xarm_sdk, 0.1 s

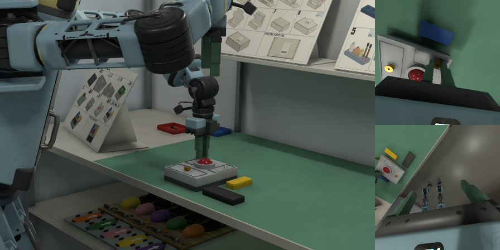R 445 -167 1172, 0 0 -100, 0 -100 0, 110. L 505 264 839, 1 1 -100, 75 66 1, 17. Base. Camera 210 -1504 1362, 13 96 -23, 99 -13 2
right.set_servo_cartesian([445.4, -167.5, 1171.9, -179.9, -0.1, 0.0])
right.set_gripper_position(850)
left.set_servo_cartesian([504.5, 263.6, 839.3, 179.5, 0.0, 131.5])
left.set_gripper_position(134)
base.move(0.0, 0.0, 0.0)

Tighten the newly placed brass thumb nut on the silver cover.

right.set_servo_cartesian([445.3, -167.7, 1171.9, -179.9, -0.1, 0.0])
left.set_servo_cartesian([504.1, 262.7, 839.3, 179.7, -0.4, 103.0])
left.set_gripper_position(91)
base.move(0.0, 0.2, 0.0)
